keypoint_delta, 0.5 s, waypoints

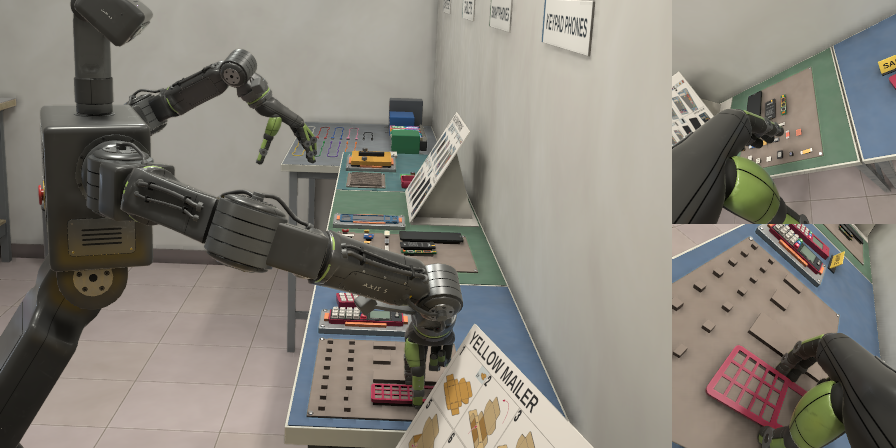R 141 603 1345, 0 100 0, 3 0 100, 56, tips 15 10 125, 24 81 126, 6 81 125, -9 40 60, -21 39 54. L -101 360 2012, 0 100 0, -95 0 -31, 96, tips 15 12 123, 21 -106 124, 4 -106 125, -13 -107 122, -28 -104 102. Base. Camera 1505, 1 24 97, 100 -3 0

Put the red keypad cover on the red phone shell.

R501468503497500515497500486t500509499i500496500m500495499r499502497l500502498 L500500500 B501500500
